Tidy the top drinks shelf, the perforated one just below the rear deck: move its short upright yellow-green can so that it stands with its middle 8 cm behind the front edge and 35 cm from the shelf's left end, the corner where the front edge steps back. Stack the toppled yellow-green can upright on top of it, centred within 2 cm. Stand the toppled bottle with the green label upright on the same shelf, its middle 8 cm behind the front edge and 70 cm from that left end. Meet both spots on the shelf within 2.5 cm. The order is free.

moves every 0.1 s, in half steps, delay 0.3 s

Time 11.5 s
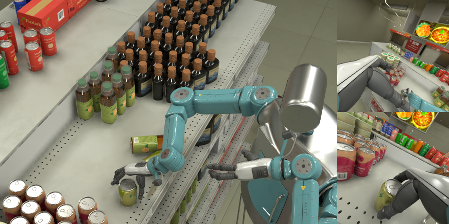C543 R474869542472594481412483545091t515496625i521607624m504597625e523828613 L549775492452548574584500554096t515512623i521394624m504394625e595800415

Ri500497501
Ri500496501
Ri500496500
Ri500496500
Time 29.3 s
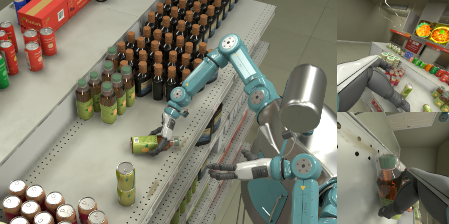C543 R493882606430571490514500401079t515499624i521594626m504594625e571805664 L549775492452548574584500554096t515512623i521394624m504394625e595800415

Rt500507500i500496500m500495500
Rt500506500i500494500m500495500
Rt500506500i500493500m500495500
Rt500505500m500495500
Rt500505500i500494500m500495500
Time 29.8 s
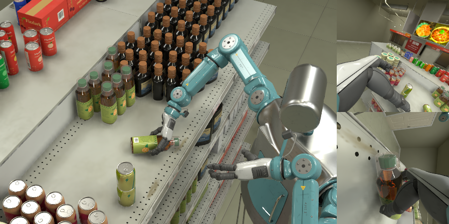C543 R493882606430571490514500401067t515507624i521590625m504588625e571805664 L549775492452548574584500554096t515512623i521394624m504394625e595800415

Rt500499500i501494500m500495500
Rt500500501i500499500m500500501
Rt501515499i500492500m500496500
Rt502532494i499483498m500492498
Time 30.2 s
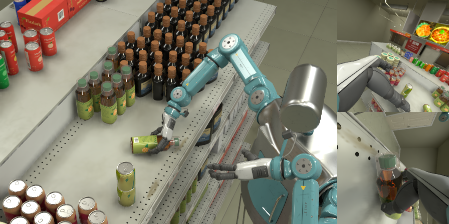C543 R493882606430571490514500401057t515510624i521582625m504582625e571805664 L549775492452548574584500554096t515512623i521394624m504394625e595800415

Rt503541489i499475495m500487496
R500490500
R501472499t503539489i500472494m500484497
R500454497
R501440499
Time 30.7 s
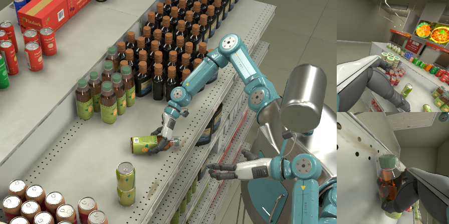C543 R493882606430571490514500401051t515515624i520581625m504581625e571804664 L549775492452548574584500554096t515512623i521394624m504394625e595800415

R501448501
R501472501
hold
hold
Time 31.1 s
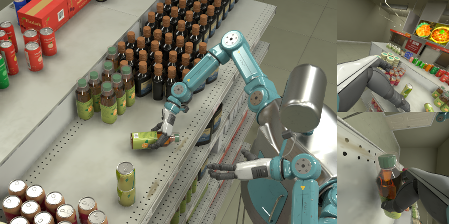C543 R493872606430571490514500401050t516514624i521579625m504580626e574798664 L549775492452548574584500554096t515512623i521394624m504394625e595800415

R501498499
R506486500494504497500
R512468508488514490500
R517460512481522485500
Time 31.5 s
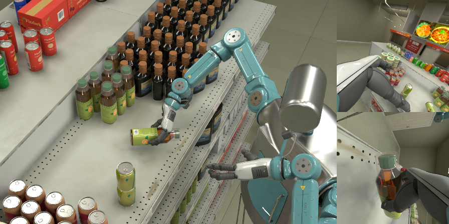C543 R493871607430571490514500401050t516514625i521579625m504580626e574797664 L549775492452548574584500554096t515512623i521394624m504394625e595800415

R514466512478524485500
R512476510477526484500t501540488i499474494m501486496
R511480509477526481500e525498504
R510482507477526481500e521498502
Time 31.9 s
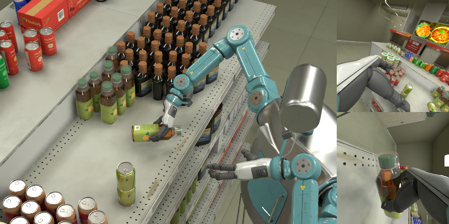C543 R496865608435575490502489401050t516514625i521579625m504579626e580794665 L549775492452548574584500554096t515512623i521394624m504394625e595800415

R510482507478524482500
R511484509478524482500
R510486507477526484500
R508488509477526484500
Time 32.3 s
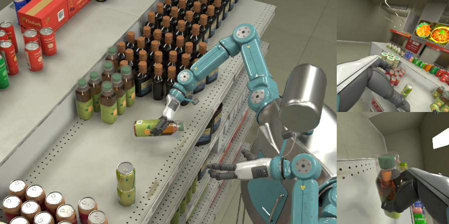C543 R498861610444582488480473406050t516514625i521579625m505580626e585793665 L549775492453548574584500554096t515512623i521394624m504394625e595800415

R508488509475526482500
R510488507477526481500
R510488507478524482500
R510490507478524482500
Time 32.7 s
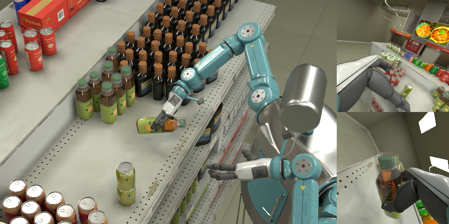C543 R500859612452586483459461417050t515514625i521579625m505580626e589792666 L549775492452548574584500554096t515512623i521394624m504394625e595800415

R508490509477526484500
R508490509477526484500
R508492509478524482500
R508494509478524482500t504540488i499475494
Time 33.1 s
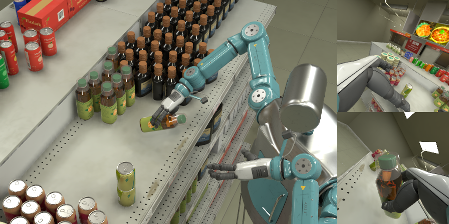C543 R502857613460589477439456435050t515514625i521579625m505580626e593791665 L549775492452548574584500554096t515512623i521394624m504394625e595800415

R508494506478526482500
R508494506478526482500
R510494507477524484500
R511496509475524482500
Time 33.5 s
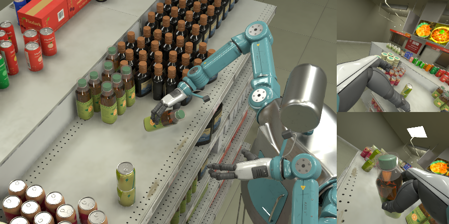C543 R504856615467589468422455456050t515514624i521579625m505580626e596791665 L549775492452548574584500554096t515512623i521394624m504394625e595800415

R508496509477526481500
R508496509478526482500
R510498507478526482500
R510500507478524482500
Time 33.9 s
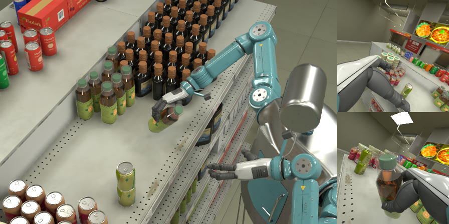C543 R506856616472586458410461479050t515514625i521579625m505580626e599790665 L549775492452548574584500554096t515512623i521394624m504394625e595800415

R508500509477524484500
R508502509477526484500
R511506509478526482500
R512508508477524481500t505540488m500487497
